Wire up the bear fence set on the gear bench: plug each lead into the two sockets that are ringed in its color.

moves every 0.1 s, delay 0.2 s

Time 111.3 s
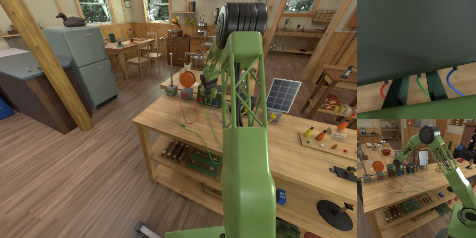C538 R560647490517593533589500455027e548511382 E494538

R496486492
R491479485500496500500
R484478478500491500500
R475486467500484500500
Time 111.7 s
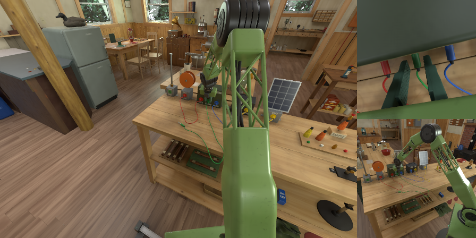C538 R558643487516593533590500456027e547509379 E494538

R468497460500480500500
R469502461500479500500
R472502466499479500500
R474503469499480500500
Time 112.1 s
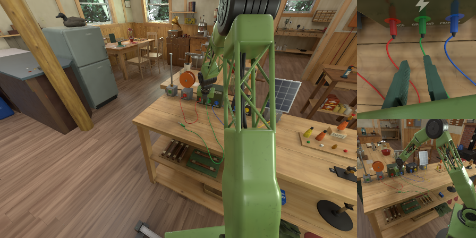C538 R547638473508593537598500479027e544500368 E494538

R476503472500481500500
R479502474500483501500
R480502475499484501500
R479502476499483500500
